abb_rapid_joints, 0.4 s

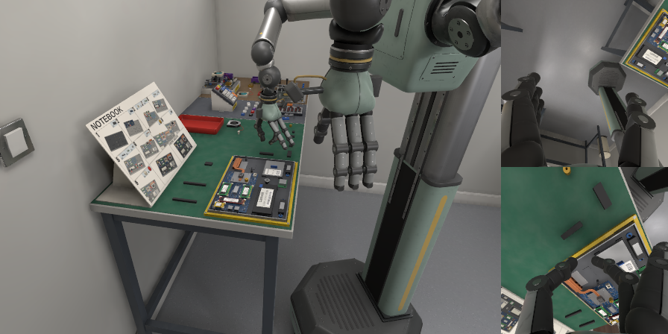R joints 80 54 -109 123 -69 -20 28, 376 -246 91, 1 0 -100, -61 79 0, 21, tips 0 -20 145, 23 101 131, 0 18 147, -23 102 129. L joints 151 65 -139 128 -84 22 -126, 396 362 359, 0 0 -100, 1 -100 0, 126, tips 0 76 145, 23 -74 147, 0 -74 147, -23 -74 147. Torso joints 888. Base. Camera 615 798 620, -14 -84 -52, -99 17 0
T_ROB_R: MoveAbsJ [79.8,54.3,-109.2,123.0,-69.1,-20.1,28.2], vmax, fine, tool0;
T_ROB_R: g_MoveTo 20.8;
T_ROB_R: Set_thumb [0.0,-20.1,145.1];
T_ROB_R: Set_index [23.0,100.6,131.0];
T_ROB_R: Set_middle [0.0,18.4,146.6];
T_ROB_R: Set_ring [-23.0,102.0,129.4];
T_ROB_L: MoveAbsJ [150.6,65.4,-138.6,128.0,-83.8,22.2,-125.8], vmax, fine, tool0;
T_ROB_L: g_MoveTo 126.1;
T_ROB_L: Set_thumb [0.0,75.7,144.9];
T_ROB_L: Set_index [23.0,-74.0,146.6];
T_ROB_L: Set_middle [0.0,-74.0,146.6];
T_ROB_L: Set_ring [-23.0,-74.0,146.6];
Set_torso [888.3];
Set_base [0.0,0.0,0.0];

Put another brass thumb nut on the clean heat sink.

T_ROB_R: MoveAbsJ [78.0,72.6,-110.5,128.5,-66.2,-22.2,17.8], vmax, fine, tool0;
T_ROB_R: g_MoveTo 21.0;
T_ROB_R: Set_thumb [0.0,-20.3,145.1];
T_ROB_R: Set_index [23.0,103.6,128.1];
T_ROB_R: Set_middle [0.0,18.6,146.6];
T_ROB_R: Set_ring [-23.0,102.2,129.2];
T_ROB_L: MoveAbsJ [150.5,65.3,-138.6,128.0,-83.7,22.1,-125.8], vmax, fine, tool0;
Set_base [-0.1,-0.1,0.0];
